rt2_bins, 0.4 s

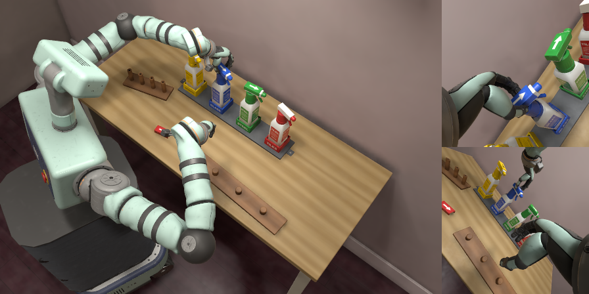R 416 -190 250, 0 0 -100, 86 50 -1, 46, tips 12 10 105, 21 69 106, 6 69 105. L 625 53 229, 2 0 -100, -99 -11 -2, 26, tips 14 -21 104, 22 -59 105, 8 -59 105. Base. Camera 97 -831 1385, 27 45 -85, 86 -50 0

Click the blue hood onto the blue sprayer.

0 117 186 82 128 128 128 107 128 128 128 128 128 128 128 128 128 118 138 153 128 128 117 125 127 136 128 127 122 128 126 123 128 128 128 128
